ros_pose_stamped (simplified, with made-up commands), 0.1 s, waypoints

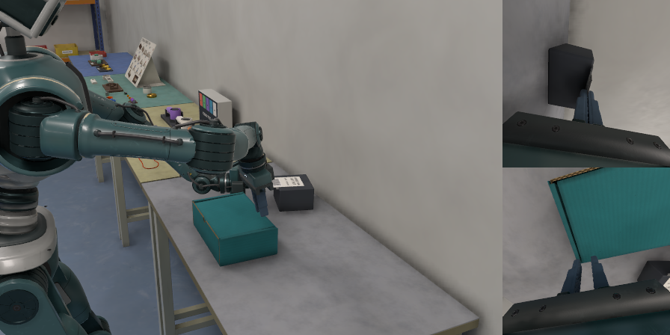R 544 -100 129, 18 0 -98, 1 100 0, 19. L 683 166 75, 91 -41 0, 0 0 100, 0. Base. Camera 72 -1180 706, 35 86 -36, 92 -38 -1
right_pose: {position: {x: 0.5439, y: -0.0999, z: 0.1289}, orientation: {x: 0.007, y: 0.996, z: 0.001, w: 0.090}}
right_gripper: {position: 0.0191}
left_pose: {position: {x: 0.6829, y: 0.1656, z: 0.0754}, orientation: {x: 0.592, y: 0.385, z: 0.384, w: 0.595}}
left_gripper: {position: 0.0000}
base: {forward: 0.0000, left: 0.0000, turn_left: 0.000}

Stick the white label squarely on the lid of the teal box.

right_pose: {position: {x: 0.5447, y: -0.0999, z: 0.1293}, orientation: {x: 0.007, y: 0.996, z: 0.001, w: 0.090}}
left_pose: {position: {x: 0.6829, y: 0.1654, z: 0.1163}, orientation: {x: 0.590, y: 0.389, z: 0.384, w: 0.594}}
left_gripper: {position: 0.0003}
base: {forward: 0.0000, left: 0.0004, turn_left: 0.000}
